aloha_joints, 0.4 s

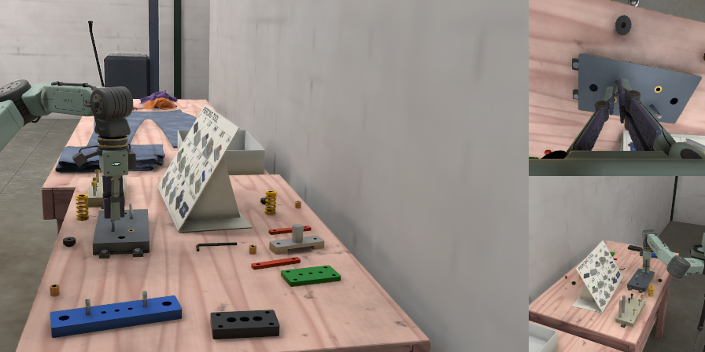R joints -68 108 69 129 -117 -94 -64, 561 -11 74, 0 0 -100, 3 100 0, 7. Torso joints 600. Base. Camera 345 -1298 497, 40 88 -25, 91 -40 4
[-1.188, 1.885, 1.211, 2.257, -2.041, -1.633, -1.109, 0.05, 0.600, 0.000, 0.000, 0.000]

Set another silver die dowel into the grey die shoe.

[-1.187, 1.885, 1.210, 2.256, -2.042, -1.635, -1.109, 0.18, 0.600, 0.000, 0.000, 0.000]
